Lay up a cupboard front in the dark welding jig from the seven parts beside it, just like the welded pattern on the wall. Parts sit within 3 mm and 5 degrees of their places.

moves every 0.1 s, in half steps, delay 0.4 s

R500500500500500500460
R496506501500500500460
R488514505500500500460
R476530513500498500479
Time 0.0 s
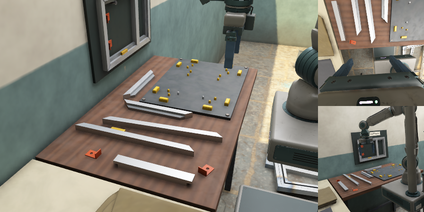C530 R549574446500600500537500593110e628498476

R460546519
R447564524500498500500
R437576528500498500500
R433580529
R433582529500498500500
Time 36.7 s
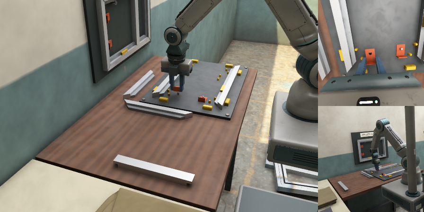C530 R517634521504600509592500460027e570517481

R500512502
R500518502500502498500
R500520502
R500522502
R500522502
R500518500
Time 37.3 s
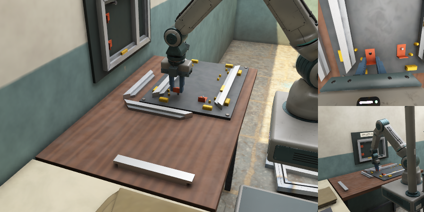C530 R517635521504600509591500460027e569518481

R500514500
R500508500
hold
hold
R500502500500500500510
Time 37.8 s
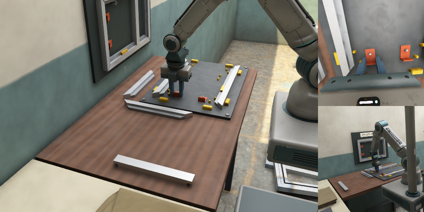C530 R517640521505599509591500459027e565520482

R500502500500500500506
hold
R498502501
R500494500
R500480500
R497464503
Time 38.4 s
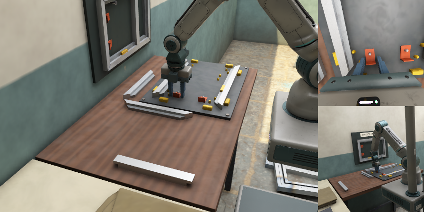C530 R517641521504599509591500459036e565521482

R492450506
R476450521498500500523
R450462541496500501500
R429482563493500502500
R418498572493500502500
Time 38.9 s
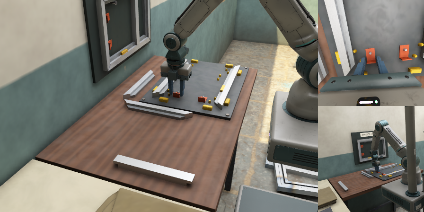C530 R517639521504599509591500459033e567519481

R414504573493500502500
R413506575493500504500
R416508574493500504500
R423508569495500505500
R435506554495500503500
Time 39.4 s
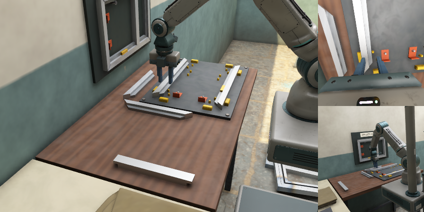C530 R504630532503600506591499459033e562524488

R456502536497500503500
R476502521
R490500508
hold
hold
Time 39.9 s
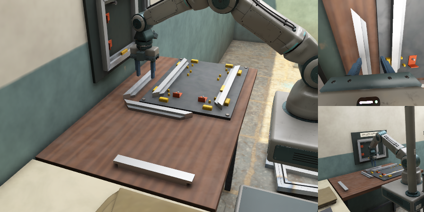C530 R483631550501600500591499459056e550543503

hold
R500510500
R500524500
R500544500
R500554500
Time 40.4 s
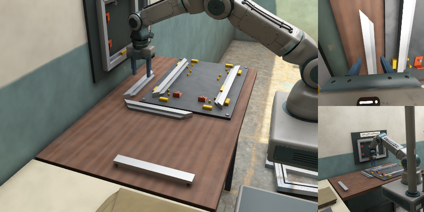C530 R480631552500600500591500459056e549546506

R500550500
R500536500
R500518500
hold
hold
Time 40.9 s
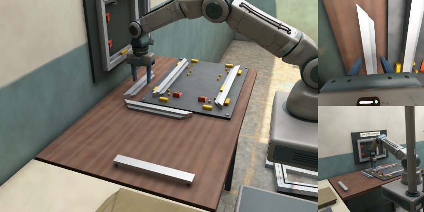C530 R480640552500600500591500459056e547549506

hold
R500498500500500500460
R500500500500500500460
R500500500500500500460
R500500500500500500490
R500498500500500500490
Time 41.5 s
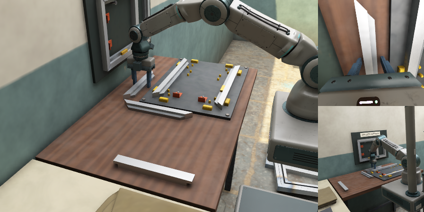C530 R480643552500600500591500459056e546552507

R500488500500500500490
R500472500
R502450499500498500500
R508434494500494500500
R522438479500478500500
R538454462500462500500
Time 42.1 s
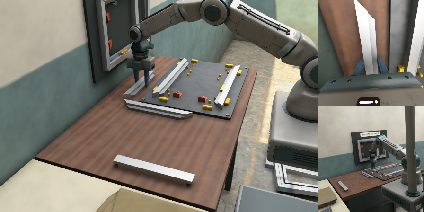C530 R480642552500600500591500459035e546551506

R554476448500446500500
R562488441500438500500
R565496438499436498500
R565496438499436498500
R566498436499436498500
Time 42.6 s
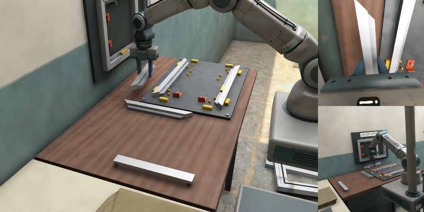C530 R484630548500600500596500473035e552540503

R565498438500434500500
R565498438500434500500
R565498438500436500500
R567500437499436498500
R565506438499436498500
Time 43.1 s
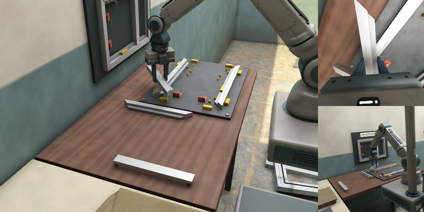C530 R502629531500600500594500533035e564524497

R560512443500440500500
R552518449500448500500
R538518462500462500500
R525514475498476500500
R513508489498488500500
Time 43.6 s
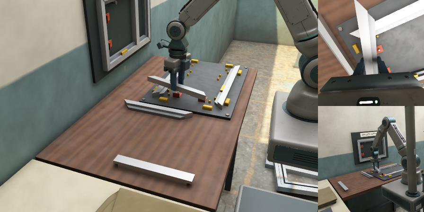C530 R518630515500600500561500579035e577514493

hold
R500500500
hold
hold
R500504500
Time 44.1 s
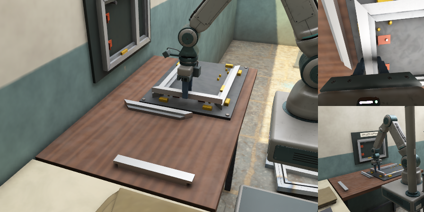C530 R526634508500600500539500592035e582511492

R500508502
R500512502
R501510502502502500500
R503508505
R504506507500500500500
R502510509
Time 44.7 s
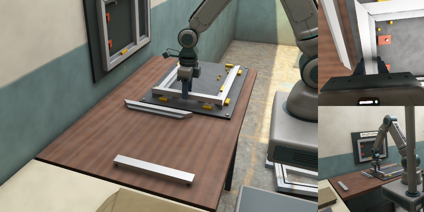C530 R525635508500600500539500592035e581511492

R501514504
R500518500
R500518500
R500512500
hold
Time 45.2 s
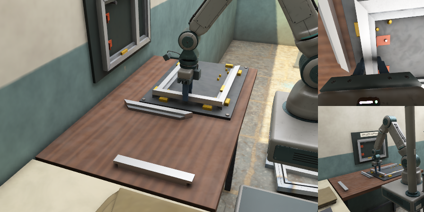C530 R526637510500600500540500592035e579512493

hold
hold
R500500500500500500513
hold
hold
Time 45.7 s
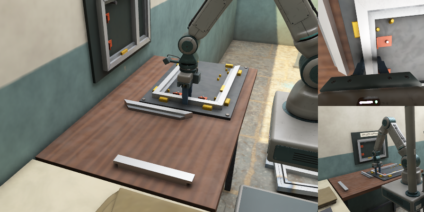C530 R526641510500600500540500592035e577514494

hold
R500498500
R500488500
R500476500
R494458499
R485448494500500500507
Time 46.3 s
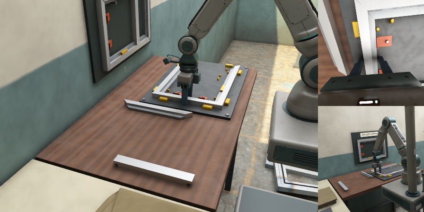C530 R526641510500600500540500592048e577514494

R460456480
R434474467
R410492457
R402502455
R406506456
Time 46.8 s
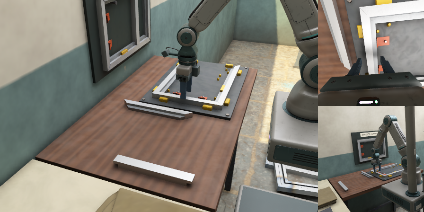C530 R524632509500600500540500592055e581511492

R417508461
R439504470
R463502483
R484500492
hold
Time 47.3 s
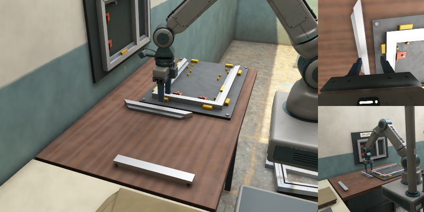C530 R502631499501600500540499592055e570517489

R498500500
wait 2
R500512500
R502524500
R501544502
R500554502
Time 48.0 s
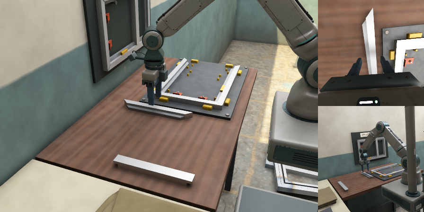C530 R495631495500600500540500592055e565522487

R500552500
R500536500
R502516500
hold
R500500500
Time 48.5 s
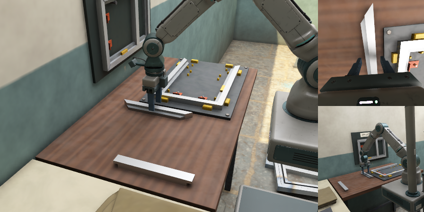C530 R495639496500600500540500592055e561525488

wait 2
R500500500500502500460
R500500500500502500460
R500500500500500500460
R500500500500500500490
R500494500500500500490
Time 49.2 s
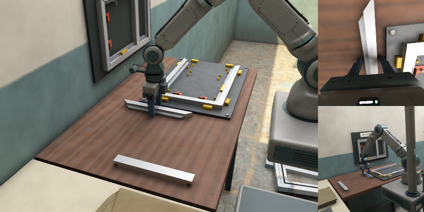C530 R495643496500600500540500592055e559527488

R500482500500500500490
R501462502
R503442505
R512436519
R527446542
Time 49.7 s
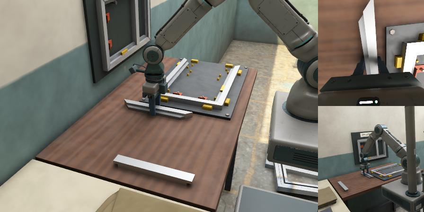C530 R495643496500600500540500591035e559527488

R545464569
R555480586
R561492594
R562498596
R564498597
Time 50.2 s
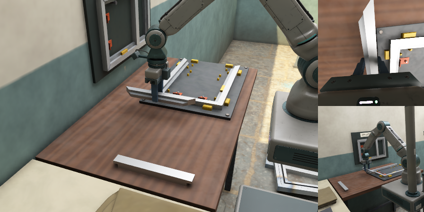C530 R498630501500600500540500592035e566521489

R562498596
R564498597
R562500596
R564500597
R562498596
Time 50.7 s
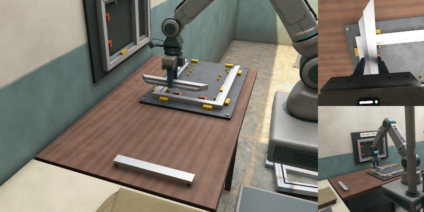C530 R514629524500600500540500592035e575516498

R562498596
R562498596
R562500596
R562498596
R565500595
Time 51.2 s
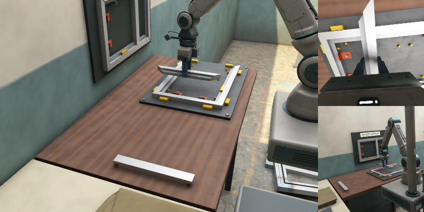C530 R530629548500600500540500592035e583515508

R565500595
R563502594
R562506596
R560512591
R556518582
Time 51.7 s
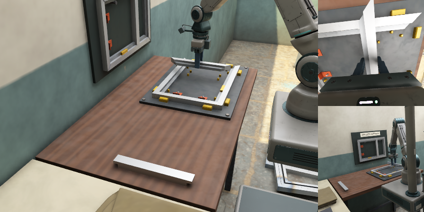C530 R546629572500600500540500592035e589516519

R544518565
R531514543
R515508524
hold
hold
